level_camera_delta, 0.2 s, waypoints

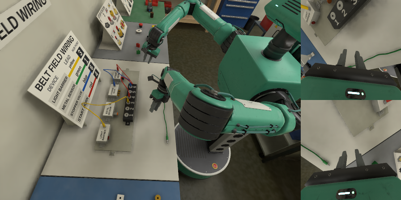R 23 637 833, -21 97 11, -89 -24 38, 26. L 68 649 433, -30 90 -33, 68 44 58, 26. Base. Camera 1591, 6 79 60, 100 -7 0

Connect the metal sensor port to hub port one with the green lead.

R520503501513493494500 L512501482490512489500 B500500500
